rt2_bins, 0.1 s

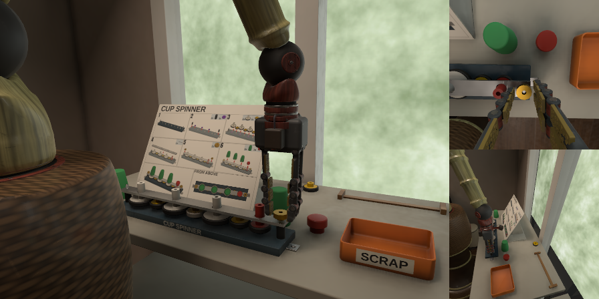R 308 -384 86, 0 0 -100, -16 -99 -1, 36. Camera -302 -488 338, 92 33 -21, 33 -94 -4

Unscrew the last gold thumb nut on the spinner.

0 128 128 129 128 128 126 210
